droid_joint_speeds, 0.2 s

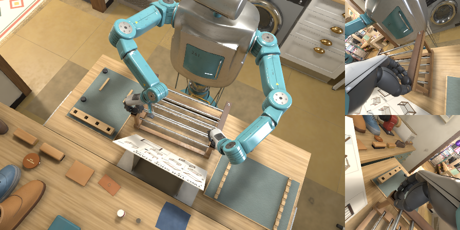R joints 114 20 -116 89 88 -103 148, 511 -198 202, 1 -1 -100, 10 -99 1, 25, tips 15 27 124, 24 67 125, 7 67 125. L joints 97 29 -92 55 128 -100 -105, 512 201 204, 0 0 -100, 70 72 0, 26, tips 15 -26 124, 24 -67 126, 7 -67 125. Torso joints 346. Base. Camera 950 121 1271, -41 -12 -90, -39 92 5

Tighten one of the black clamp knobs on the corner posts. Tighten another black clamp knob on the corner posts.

[0.13, 0.35, -0.02, 0.70, -0.59, 0.44, -0.84, 0.70, -0.001, -0.015, 0.001, 0.001, 0.012, 0.001, 0.000, 0.010, 0.001, -0.04, 0.57, 0.12, 0.79, 0.00, 0.88, 1.28, 0.70, 0.000, 0.006, 0.001, 0.001, -0.010, 0.001, 0.000, -0.011, 0.001, 0.000, 0.000, 0.000, 0.00]
